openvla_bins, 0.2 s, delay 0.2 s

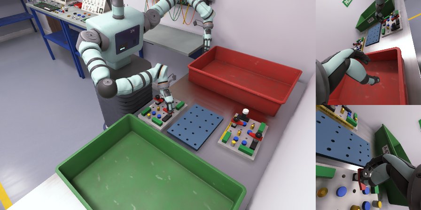R 61 19 1029, 3 74 67, 30 63 -71, 23, tips 13 21 104, 21 57 105, 4 57 106. L 308 -372 1241, 3 74 67, -2 -67 74, 50, tips 13 -8 104, 20 -70 105, 5 -71 105. Base. Camera 783, -3 -74 -67

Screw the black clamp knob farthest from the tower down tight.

128 128 128 126 77 82 103 128 125 128 128 131 128 128 131 128 128 128 128 128 128 128 158 128 128 128 128 128 128 128 128 128 128 128 128
